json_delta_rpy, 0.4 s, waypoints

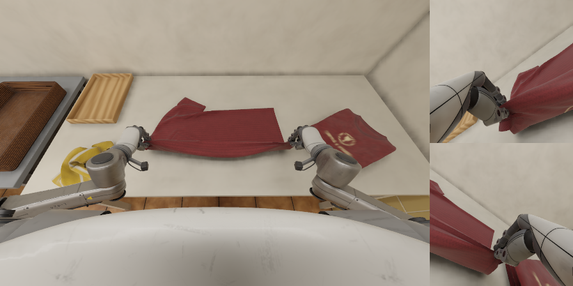R 444 -322 126, 38 0 -93, 93 0 38, 0, tips 17 40 135, 25 53 135, 8 52 136, -11 51 132. L 443 282 125, 38 0 -92, -92 0 -38, 0, tips 16 -37 134, 25 -53 135, 7 -53 137, -11 -51 132. Base. Head 0 60. Camera 118 0 675, 49 0 -87, 0 -100 0

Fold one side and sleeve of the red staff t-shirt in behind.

{"right": {"position": {"x": -20.1, "y": -0.3, "z": -30.5}, "rotation": {"roll": 0.0, "pitch": 0.8, "yaw": 0.0}, "thumb": {"thumb_x": 4.8, "thumb_y": 37.1, "thumb_z": -18.5}, "index": {"index_x": -5.4, "index_y": -19.6, "index_z": -9.8}, "middle": {"middle_x": -3.0, "middle_y": -12.2, "middle_z": -6.9}, "ring": {"ring_x": 0.0, "ring_y": 0.9, "ring_z": 0.1}}, "left": {"position": {"x": -20.2, "y": 0.9, "z": -29.8}, "rotation": {"roll": -0.2, "pitch": 1.0, "yaw": 0.0}, "thumb": {"thumb_x": 1.9, "thumb_y": -21.4, "thumb_z": -7.8}, "index": {"index_x": -2.7, "index_y": 10.8, "index_z": -4.6}, "middle": {"middle_x": -1.3, "middle_y": 8.0, "middle_z": -4.4}, "ring": {"ring_x": 0.0, "ring_y": -0.4, "ring_z": -0.4}}, "base": {"forward": -0.2, "left": 0.0, "turn_left": 0.0}, "head": {"pan": -0.1, "tilt": 0.0}}
